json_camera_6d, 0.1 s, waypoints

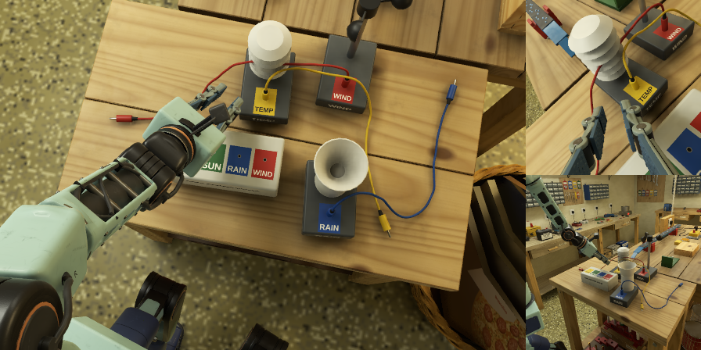R -64 -124 969, 33 -45 83, 76 64 5, 24. Base. Camera 1025, 0 -21 -98
{"arm": {"position": [-0.064, -0.124, 0.969], "rotation": [0.556, -0.618, -0.556, 0.764, 0.643, 0.050], "gripper": 0.024}, "base": [0.000, 0.000, 0.000]}

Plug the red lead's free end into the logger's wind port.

{"arm": {"position": [-0.113, -0.156, 0.984], "rotation": [0.777, -0.576, -0.252, 0.625, 0.755, 0.199], "gripper": 0.024}, "base": [0.000, 0.000, 0.000]}
